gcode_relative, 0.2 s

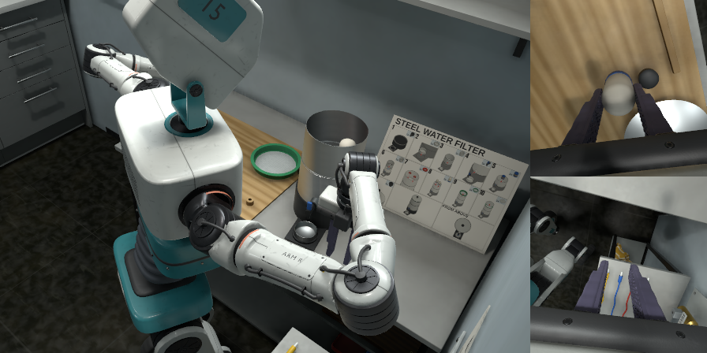R 332 -254 273, 0 0 -100, 54 -84 0, 32. L 243 521 69, 0 1 -100, -97 -24 0, 46. Base. Camera -148 -803 1119, 34 67 -66, 91 -41 5

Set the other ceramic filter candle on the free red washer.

T2 G91 G1 X0.0 Y0.0 Z0.0 A0.0 B0.0 C0.0 S35.9
